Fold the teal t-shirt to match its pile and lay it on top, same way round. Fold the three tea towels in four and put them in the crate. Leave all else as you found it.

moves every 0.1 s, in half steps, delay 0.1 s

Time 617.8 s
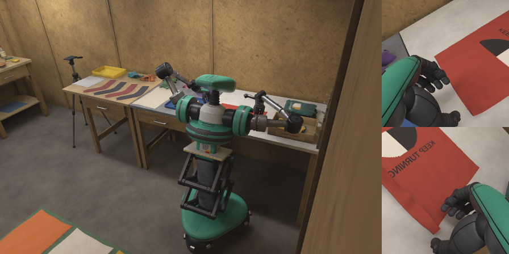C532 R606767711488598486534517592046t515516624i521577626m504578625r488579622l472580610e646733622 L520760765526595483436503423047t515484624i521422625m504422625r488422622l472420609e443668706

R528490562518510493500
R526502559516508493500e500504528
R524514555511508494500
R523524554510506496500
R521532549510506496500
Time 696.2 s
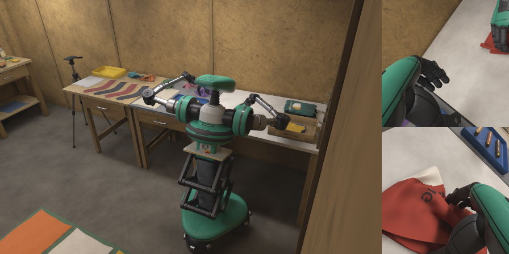C532 R578786737499600500409499541090t517494623i521594627m504604625r488604622l472603603e637749654 L511739762516598508413518454052t515487624i521420625m504419625r488419622l472418609e410717710

hold
Ri500500499
Ri500501500
Ri500499500
Ri500499500
Ri500499500
Ri500498501
Ri500496501
Ri500497501
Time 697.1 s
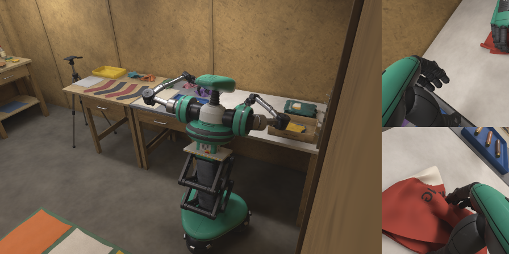C532 R579786737499600500409499541090t517494623i521594627m504604625r488604622l472603603e637749654 L511739762516598508413518454052t515487624i521420625m504419625r488419622l472418609e410717710

Ri500499500
hold
Ri500501500
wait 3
Ri500501499
Ri500502499
hold
Ri500501500
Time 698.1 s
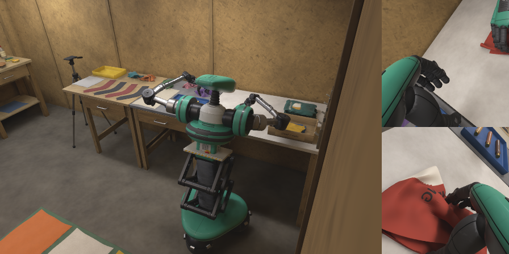C532 R579786737499600500409499541091t517494623i521596626m504604625r488604622l472603603e637749654 L511739762516598508413518454052t515487624i521420625m504419625r488419622l472418609e410717710

Ri500499500
hold
hold
Ri500497501
Ri500496501
hold
Ri501498500
Ri501498500
Ri500497501
Ri500496501
hold
Ri500498500
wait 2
Ri500497501
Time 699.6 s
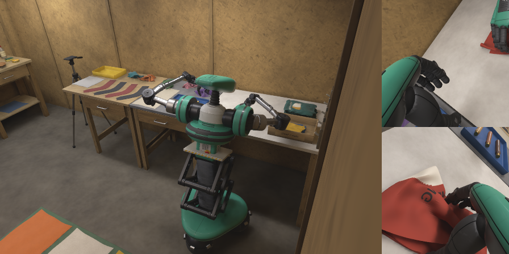C532 R579786737499600500409499541090t517494623i521594627m504604625r488604622l472603603e637749654 L511739762516598508413518454052t515487624i521420625m504419625r488419622l472418609e410717710

hold
R503500500t498507503i500497501m500497500r500498500l500498501
R503488500t498514502i500495499m500491500r500492500l500494503
R501470501t498515501m500487500r500489500l500492504
R501454504t499508499i500497498m500487500r500489500
R501446510t500505499i500494499m500488500r500489500l500493503
